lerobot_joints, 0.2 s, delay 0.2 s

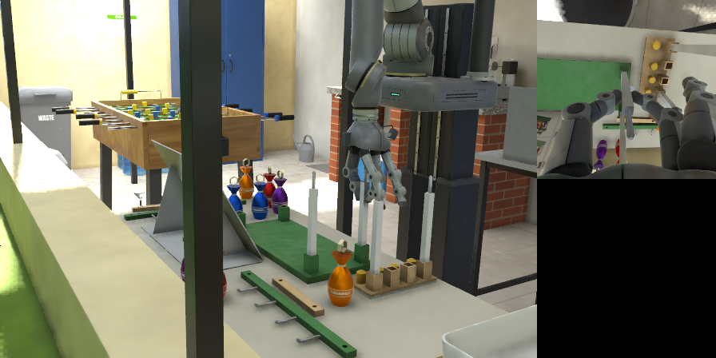R joints -28 36 7 136 -14 8 -49, 348 221 194, 0 6 -100, -5 100 6, 10, tips 0 -18 175, 30 99 175, 0 15 177, -30 95 176. Torso joints 935. Base. Camera 1174 1334 551, -44 -87 -23, -89 45 1
{"j1.pos": -28.5, "j2.pos": 35.6, "j3.pos": 7.3, "j4.pos": 136.0, "j5.pos": -13.9, "j6.pos": 8.1, "j7.pos": -48.9, "grip.pos": 7, "thumb_x.pos": 0.0, "thumb_y.pos": -18.2, "thumb_z.pos": 174.6, "index_x.pos": 30.3, "index_y.pos": 99.1, "index_z.pos": 175.0, "middle_x.pos": 0.0, "middle_y.pos": 15.3, "middle_z.pos": 176.6, "ring_x.pos": -30.3, "ring_y.pos": 95.2, "ring_z.pos": 175.7, "t1.pos": 935.1, "forward.pos": 0.0, "left.pos": 0.0, "turn_left.pos": 0.0}

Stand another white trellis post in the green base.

{"j1.pos": -28.7, "j2.pos": 35.8, "j3.pos": 7.1, "j4.pos": 136.1, "j5.pos": -13.8, "j6.pos": 7.7, "j7.pos": -48.7, "grip.pos": 8, "thumb_x.pos": 0.0, "thumb_y.pos": -19.8, "thumb_z.pos": 174.6, "index_x.pos": 30.3, "index_y.pos": 98.9, "index_z.pos": 175.1, "middle_x.pos": 0.0, "middle_y.pos": 17.1, "middle_z.pos": 176.7, "ring_x.pos": -30.3, "ring_y.pos": 94.8, "ring_z.pos": 175.8, "t1.pos": 934.9, "forward.pos": 0.0, "left.pos": 0.0, "turn_left.pos": 0.0}
